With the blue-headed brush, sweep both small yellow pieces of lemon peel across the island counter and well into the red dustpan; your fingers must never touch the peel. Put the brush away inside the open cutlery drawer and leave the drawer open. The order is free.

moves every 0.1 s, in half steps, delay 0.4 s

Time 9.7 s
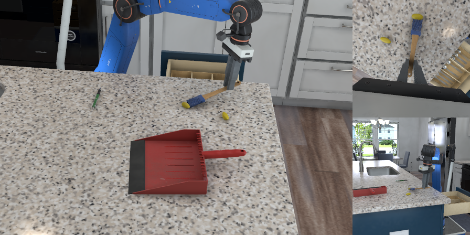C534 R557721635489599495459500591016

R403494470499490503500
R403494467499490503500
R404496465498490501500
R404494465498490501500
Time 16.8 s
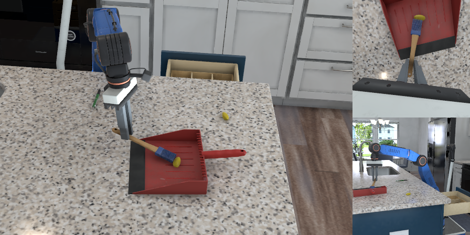C534 R476720553512599496467500405016

R483450523500508500500
R504438529500516500500
R538444538500526500500
R565460542500534500500
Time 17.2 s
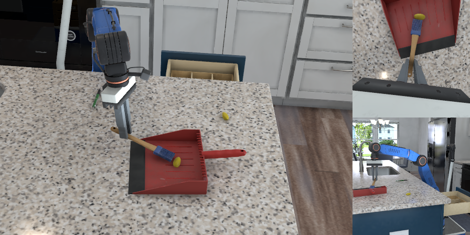C534 R475719554511599496467500405016

R579468546500538500500
R582470547501540497500
R580472548501540497500
R580472548501540497500
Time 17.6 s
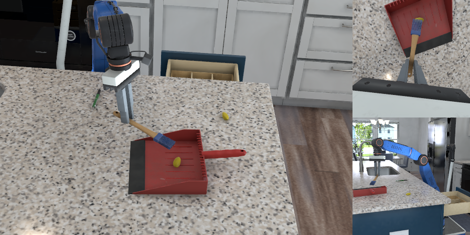C534 R478709560510599494455500411016

R580474548501540497500
R579480546502540499500
R579488546500538500500
R582494547499538498500
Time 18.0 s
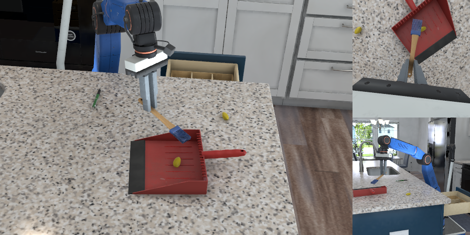C534 R495704570508599491431500428016

R580498548499540498500
R580502548501540497500
R579502546502540499500
R580502548502540499500
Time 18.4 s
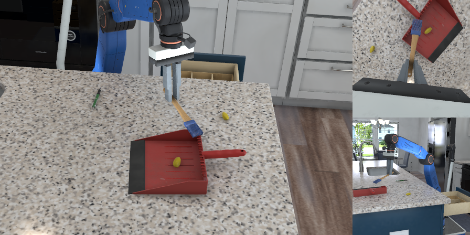C534 R511701579505599489414499450016

R580502548499540498500
R580502548499540498500
R578504549501538497500
R577506547502538499500
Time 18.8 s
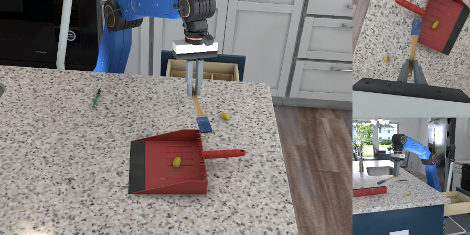C534 R528702589502599488403500477016

R575504551502540499500
R576506550500540500500
R575506551499540498500
R575508551499540498500
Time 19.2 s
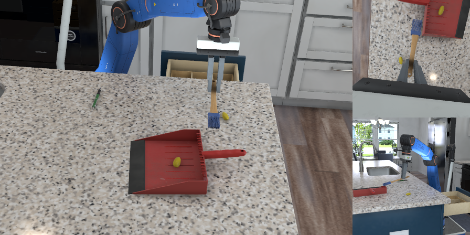C534 R545704599499599488400500505016

R575506551501540497500
R576508553502540499500
R574506554502540499500
R576508553500538500500
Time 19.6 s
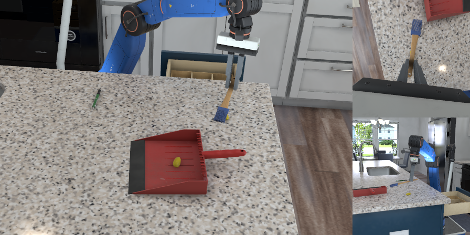C534 R560706610496599488406500533016

R575508551500538500500
R575510551500540500500
R578518545502538499500
R578526536502534499500
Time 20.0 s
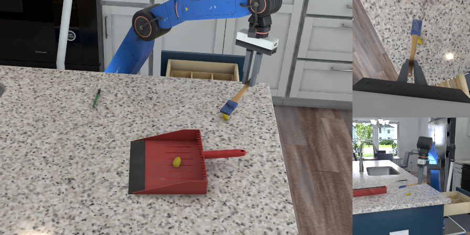C534 R576708620493599490419500559016

R563530521500524500500
R541524510499514498500
R520510503499506498500
R505500502
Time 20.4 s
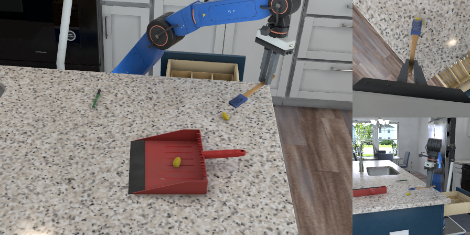C534 R592712630491599493438500578016

hold
hold
R498496501
hold
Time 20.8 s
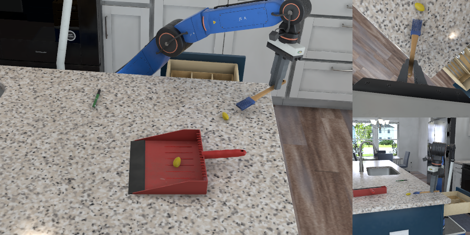C534 R600717632490599493446500584016

R490502498
R477510494
R464516487500502500500
R454516481
R448508471500502500500
R444498462500506500500
